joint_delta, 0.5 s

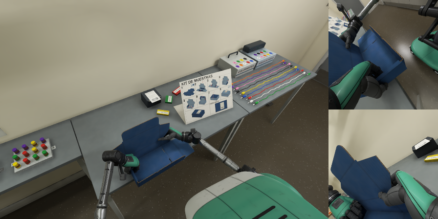R joints 29 30 -23 80 123 -37 -10, 598 -103 895, 4 99 -13, 99 -2 15, 0, tips 16 40 123, 21 53 126, 2 50 123, -15 47 121, -27 50 110. L joints 56 28 -43 83 71 -90 -56, 525 116 830, 2 20 -98, 5 98 20, 4, tips 16 -40 122, 21 -60 124, 4 -59 125, -12 -61 120, -27 -58 109. Torso joints 227. Base. Camera 114 196 1752, 57 -38 -73, -53 -85 3

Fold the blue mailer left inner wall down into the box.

R517510482481492483526500t500499500i500501500m499502500r500501500l500502500 L477509530497537520472502t500501500i500499500m500499500r500498500l500498500 B500500500
